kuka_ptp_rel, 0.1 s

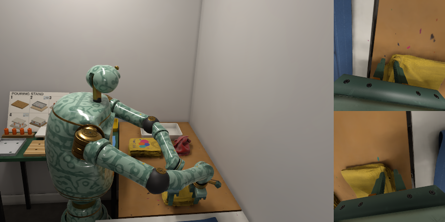R joints 84 32 -93 74 -106 78 12, 563 -146 38, -2 30 -95, 8 -95 -30, 24. L joints 90 -24 -109 50 122 -93 105, 437 -155 38, -3 7 -100, -5 100 7, 24. Torso joints 300. Base. Camera 265 -1197 878, 11 93 -34, 99 -10 7

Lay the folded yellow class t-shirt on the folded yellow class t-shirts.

R: PTP_REL {A1 0.72, A2 0.20, A3 0.05, A4 0.65, A5 0.03, A6 0.65, A7 0.28}
L: PTP_REL {A1 0.93, A2 0.49, A3 0.49, A4 1.16, A5 0.60, A6 -0.61, A7 0.73}
